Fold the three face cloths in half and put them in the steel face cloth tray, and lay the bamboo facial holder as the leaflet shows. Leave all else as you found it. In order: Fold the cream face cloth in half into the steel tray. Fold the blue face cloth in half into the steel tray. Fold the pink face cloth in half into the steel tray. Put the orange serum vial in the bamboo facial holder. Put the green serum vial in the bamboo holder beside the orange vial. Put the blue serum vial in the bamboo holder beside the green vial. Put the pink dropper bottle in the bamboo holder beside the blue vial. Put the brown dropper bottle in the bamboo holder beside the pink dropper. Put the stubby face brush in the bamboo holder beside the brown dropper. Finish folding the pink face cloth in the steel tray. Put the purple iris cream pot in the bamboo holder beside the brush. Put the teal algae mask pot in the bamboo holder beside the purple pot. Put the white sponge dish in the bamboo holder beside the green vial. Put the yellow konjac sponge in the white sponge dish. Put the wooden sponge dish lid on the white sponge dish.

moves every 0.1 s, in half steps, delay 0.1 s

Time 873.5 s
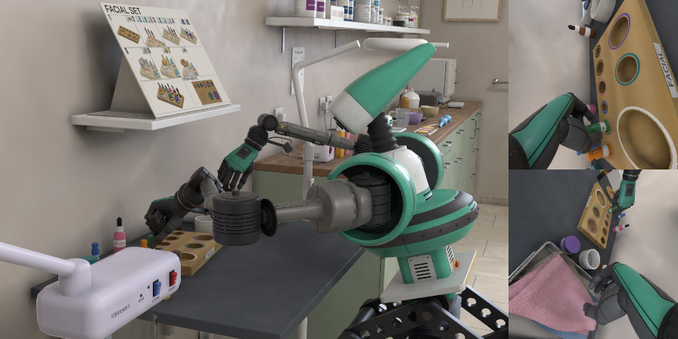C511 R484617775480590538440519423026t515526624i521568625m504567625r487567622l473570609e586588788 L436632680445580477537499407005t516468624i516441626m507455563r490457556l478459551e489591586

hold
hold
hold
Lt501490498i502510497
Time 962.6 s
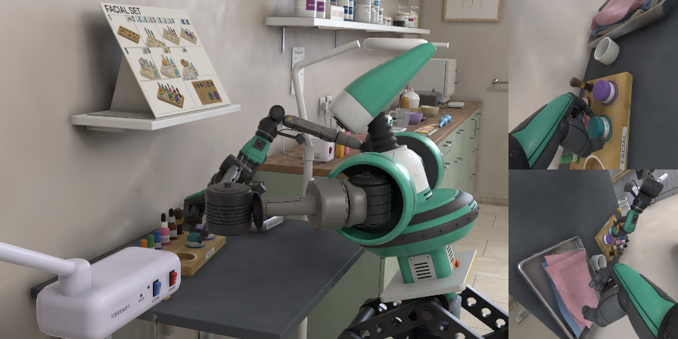C511 R493613788464589527472517405036t515521624i521572625m504573625r488572622l473575609e592589789 L462632698471594482552500415022t516479624i516428625m507455563r490457556l478459551e484590601

hold
hold
hold
L501500498t501488498i501512498
Lt500499500i500501500
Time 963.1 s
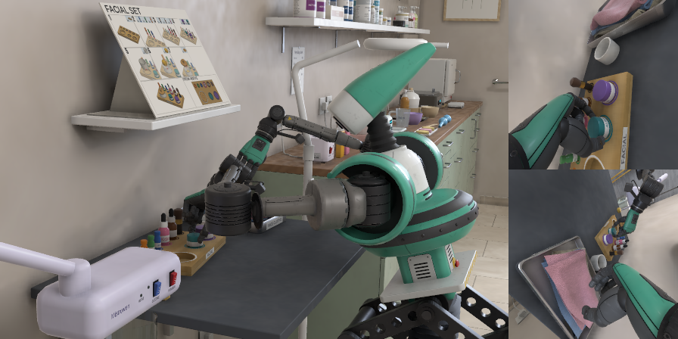C511 R493613788464589527472517405036t515521624i521572625m504573625r488572622l473575609e592589789 L461632698471594482552500415022t516479624i516428625m507455563r490457556l478459551e484590601

Lt500501500i500499500
Lt500501500i500499500
Lt500502500i500499500
Lt500502500i500498500
Lt500508500i500492500m500501504r500501502l500501502
Lt500510500i500490500m500502507r500502506l500501503
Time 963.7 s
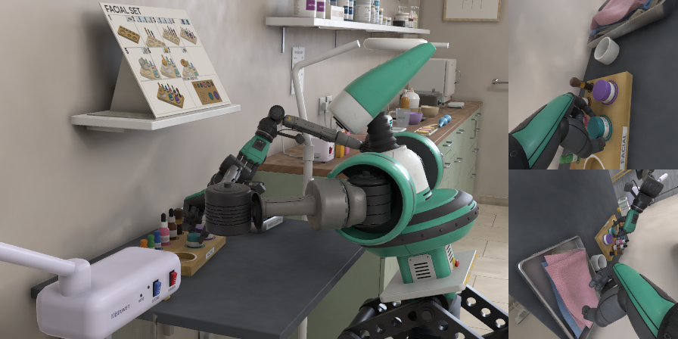C511 R493613788464589527472517405036t515521624i521572625m504573625r488572622l473575609e592589789 L462632698471594482552500415027t516482625i515425625m507455563r490457556l478459551e484590600

Lt500507500i500493500m500502507r500501504
Lm500500506r500503504l501501505
Lm500499505r500502504
Ll501501504
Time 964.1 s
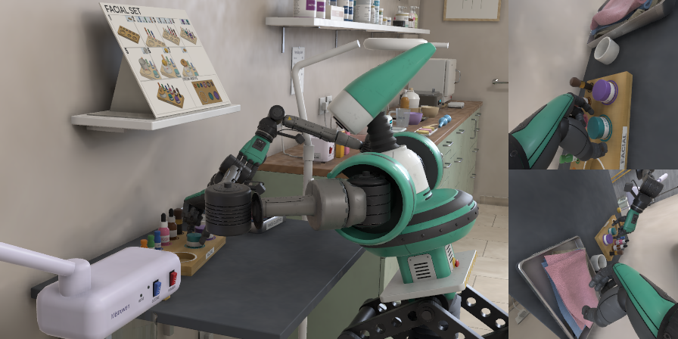C511 R493613788464589527472517405036t515521624i521572625m504573625r488572622l473575609e592589789 L461632698471594482552500415039t515490625i515416626m507457571r490459561l478460555e484590600

Ll500500502
Lr500499501
Lr500499501l500500501
Lr500499501
Lr500500501
L502492501t500506500i500494500
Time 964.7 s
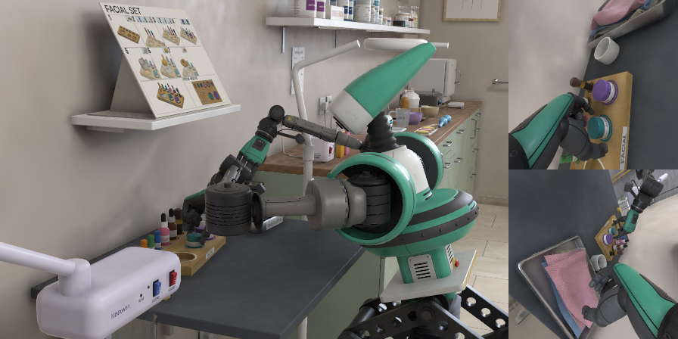C511 R493613788464589527472517405036t515521624i521572625m504573625r488572622l473575609e592589789 L461632698471594482552500415040t516491625i515416626m507456574r490460565l479461560e484590600

L506480505t500511500i500489500
L511468510t500515500i500485500
L513462513501498498500
L516462522
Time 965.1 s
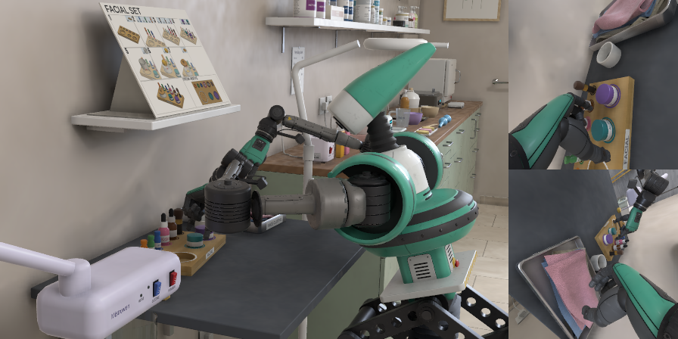C511 R493613788464589527472517405036t515521624i521572625m504573625r488572622l473575609e592589789 L463628699471594482552500415061t515504625i515401626m507456574r490460566l479461560e484588602

L519464532502496496500
L521468542504496496500
L522472549505494494500
L523476556505494494500e499484555
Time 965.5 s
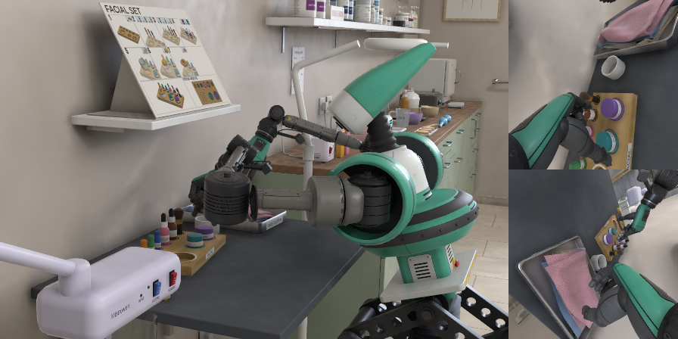C511 R493613788464589527472517405036t515521624i521572625m504573625r488572622l473575609e592589789 L467621707474595484555500416064t515507625i515399625m507456574r490460566l479461560e483586609

L520480562504494496500e501482564
L513486567502496496500
L509494572501496498500
L505496574503496499500
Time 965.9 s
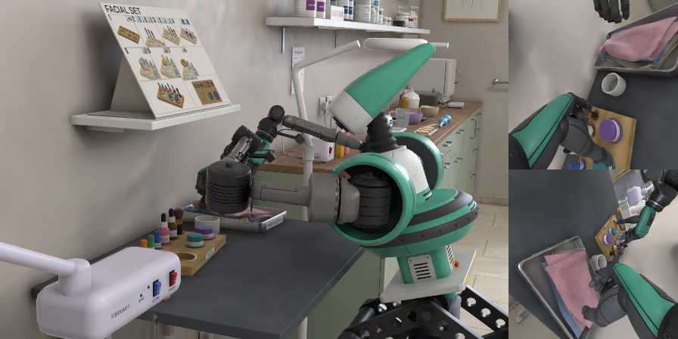C511 R493613788464589527472517405036t515521624i521572625m504573625r488572622l473575609e592589789 L470617719478596484558500418064t515507625i515399625m507456574r490460566l479461560e484583622

L502498575502496501500
L499502573502496501500
L496508570502496501500
L493518566500496500500e527498561
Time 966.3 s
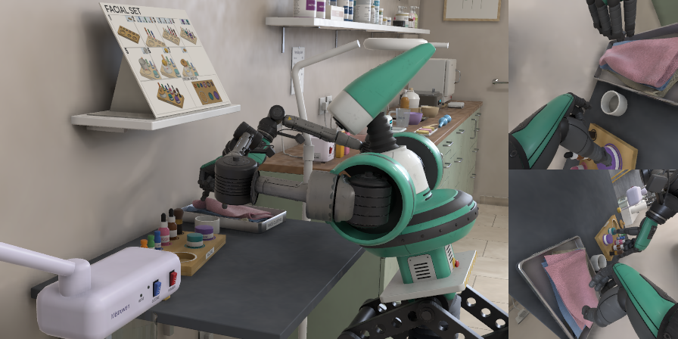C511 R493613788464589527472517405036t515521624i521572625m504573625r488572622l473575609e592589789 L471617736480597484561500421064t515507625i515399625m507456574r490460566l479461560e487582638

L492526561
L490530551501498503500
L487538538
L486540527
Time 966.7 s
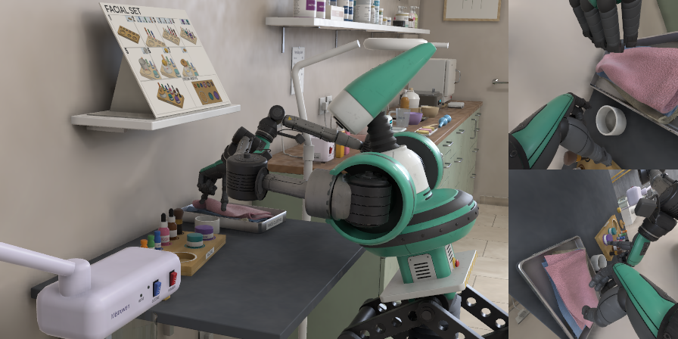C511 R493613788464589527472517405036t515521624i521572625m504573625r488572622l473575609e592589789 L469622748480596483562499422064t515507625i515399625m507456574r490460566l479461560e493583651

L488544514
L489542504
L491538500
L493528496
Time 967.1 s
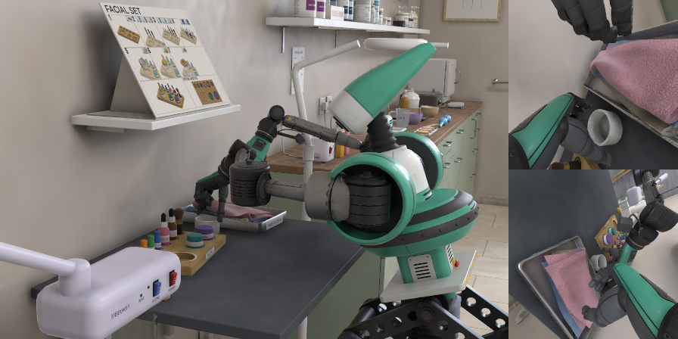C511 R493613788464589527472517405036t515521624i521572625m504573625r488572622l473575609e592589789 L467631751479596483562500422064t515507625i515399625m507456574r490460566l479461560e495588655

L496514498
hold
hold
L504498502t500499500
L503500504t500496500i500503500
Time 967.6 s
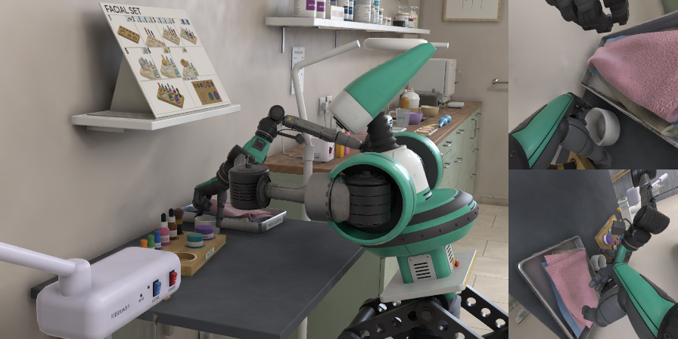C511 R493613788464589527472517405036t515521624i521572625m504573625r488572622l473575609e592589789 L466635751479596484562500422064t515507625i515399625m507456574r490460566l479461560e495590654

L503500504
Lt500497500i500504500
L500498500t500497500i500504500
Lt500497500i500504500
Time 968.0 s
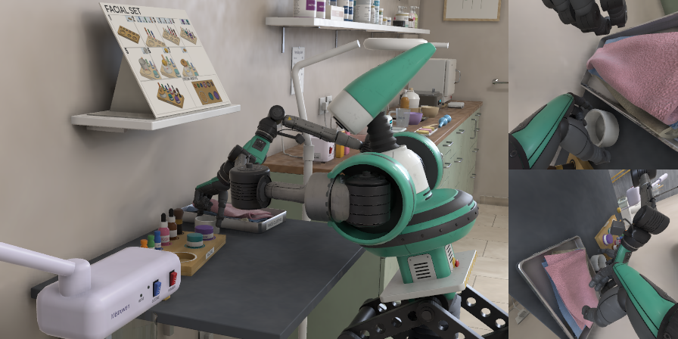C511 R493613788464589527472517405036t515521624i521572625m504573625r488572622l473575609e592589789 L466635752479596484562500422059t516503625i515403626m507456574r490460566l479461560e496590655

Lt499497500i499504500
Lt499497500i499504500
Lt500497500i500504500
Li500503500
Lt500497500i500503500
Li500504500
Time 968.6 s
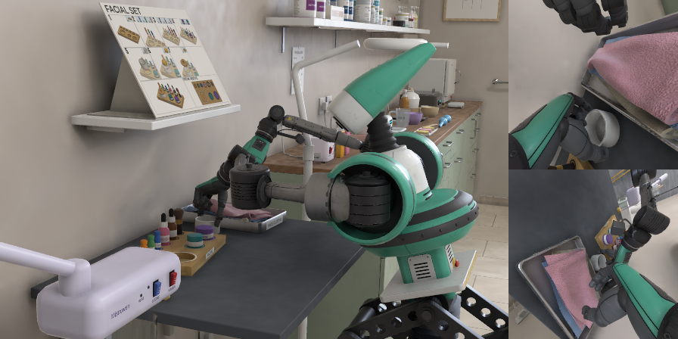C511 R493613788464589527472517405036t515521624i521572625m504573625r488572622l473575609e592589789 L466635752479596484562500422048t515497625i515411626m507456574r490460566l479461560e496590655

Lt500497500
hold
Lt501489500i501511500m500500498r500499498l500500498
Lt501480499i502520499m500500497r500500497l501500497
Lt501479499i502521499m500500497r500500497
Lt500477498i501522498m500500497r500500497l501499497
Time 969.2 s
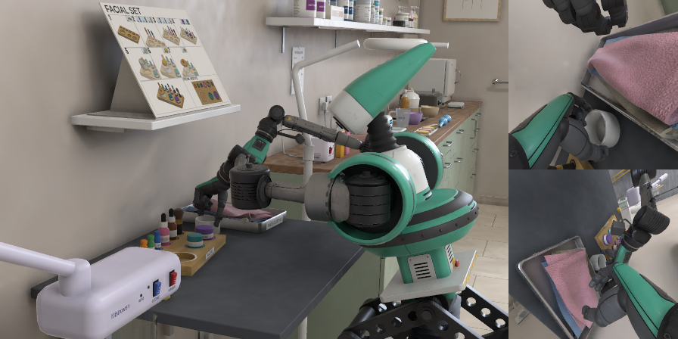C511 R493613788464589527472517405036t515521624i521572625m504573625r488572622l473575609e592589789 L466635752479596484562500422045t516495625i515413626m507456573r490460565l479461559e496590655

Lm500500497r500500497
Lt501477498m500500497r500500497l500500498
L501496498m500500497r500500497l500500498
L504484497
L505468494m500500497r500499497l500499498
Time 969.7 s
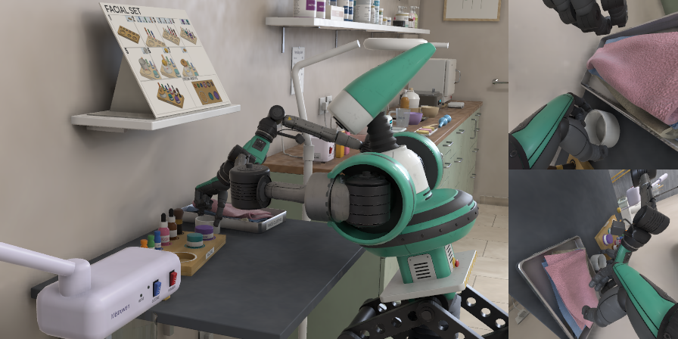C511 R493613788464589527472517405036t515521624i521572625m504573625r488572622l473575609e592589789 L466635752479596484562500422044t515494625i515414626m507456567r490460560l479460554e496590655

L507460490
L510458485m500500497l500499498e491476487
L512458477500502500500m500499498r499499499e487474478
L514458471
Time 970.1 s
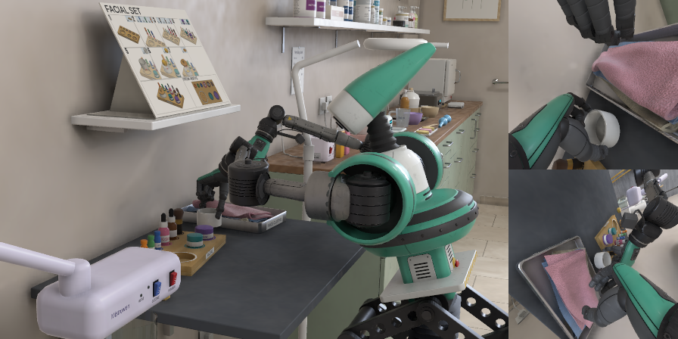C511 R493613788464589527472517405036t515521624i521572625m504573625r488572622l473575609e592589789 L467628750479596484562500422044t515494625i515414626m507456564r490459557l479459552e494586653

L515462461501504498500
L516468450499506497500r500498499l500499500
L515474440498506499500
L513478435500508500500
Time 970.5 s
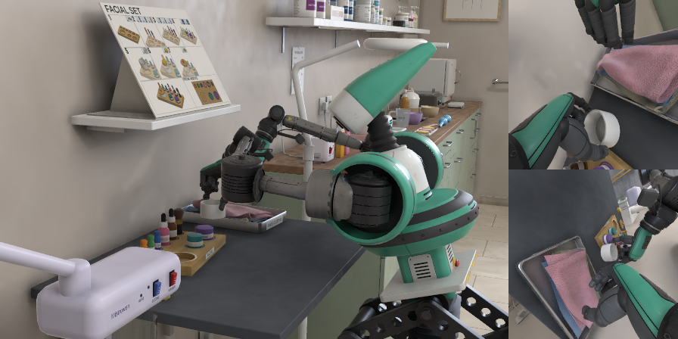C511 R493613788464589527472517405036t515521624i521572625m504573625r488572622l473575609e592589789 L470621743479597485560501420045t515494625i515414626m507455563r490458556l478459551e490583645

L508482430501508498500
L504488426499508497500e480498425
L499494423498508499500e483498422
L493496420498508499500e488502418
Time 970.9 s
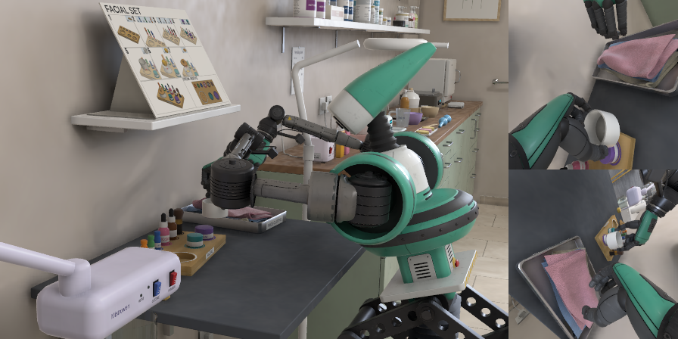C511 R493613788464589527472517405036t515521624i521572625m504573625r488572622l473575609e592589789 L472617729479597487556501417045t515494625i515414626m507455563r490457556l478458551e485583630

L489498420498508499500
L486498421498508499500
L482500421498508499500
L476500423500508500500
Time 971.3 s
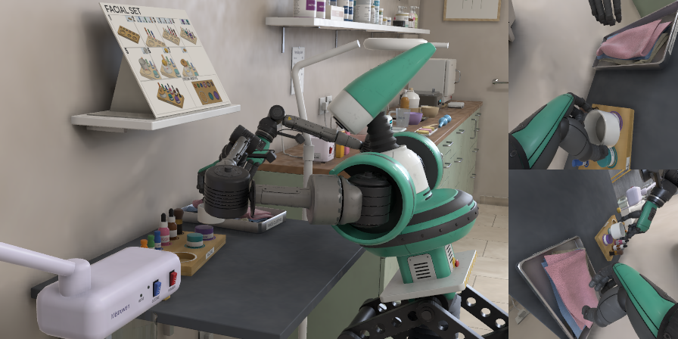C511 R493613788464589527472517405036t515521624i521572625m504573625r488572622l473575609e592589789 L470616711478597487550500414045t515494625i515414626m507455563r490457556l478458551e483584612

L474500424500506500500
L472500427498506499500e516502425
L473500430498508499500e520500429
L471504434500508500500e523504433
